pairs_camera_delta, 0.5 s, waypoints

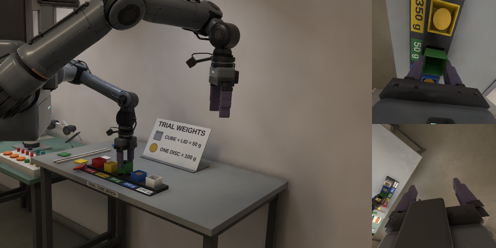R 96 -40 1077, -5 98 20, 19 21 -96, 94. L -270 178 1669, -5 98 21, 61 -14 78, 49. Base. Camera 595, 5 -98 -20

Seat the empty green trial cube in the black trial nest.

R: position x=+0 y=+0 z=+0 | L: position x=-1 y=+7 z=+1 grip=-10 | base forward=+0 left=+0 turn_left=+0.0
